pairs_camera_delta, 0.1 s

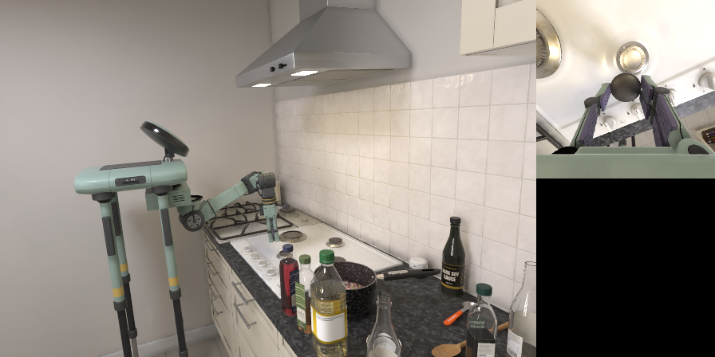R 27 249 1484, 14 97 18, -8 19 -98, 47. Base. Camera 1524, -6 -98 -18

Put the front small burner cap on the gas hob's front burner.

position x=-3 y=+2 z=-15 rotation rx=-0.6 ry=+0.7 rz=+0.0 grip=-6 | base forward=+0 left=+0 turn_left=+0.0
